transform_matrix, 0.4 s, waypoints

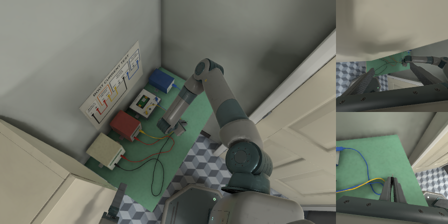R 272 -544 36, -36 -42 -83, -75 66 -1, 11. L 453 -47 480, 6 -65 -76, -21 -75 62, 128. Base. Camera 301 -71 1311, 6 -38 -92, -98 -22 3
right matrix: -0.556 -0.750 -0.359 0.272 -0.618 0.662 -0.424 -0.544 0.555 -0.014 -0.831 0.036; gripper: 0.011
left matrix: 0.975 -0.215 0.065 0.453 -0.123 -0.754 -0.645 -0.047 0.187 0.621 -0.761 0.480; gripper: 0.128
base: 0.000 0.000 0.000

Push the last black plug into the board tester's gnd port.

right matrix: -0.840 -0.536 -0.087 0.258 -0.496 0.822 -0.279 -0.538 0.221 -0.191 -0.956 0.112; gripper: 0.000
left matrix: 0.974 -0.215 0.065 0.452 -0.123 -0.753 -0.646 -0.047 0.188 0.621 -0.761 0.480
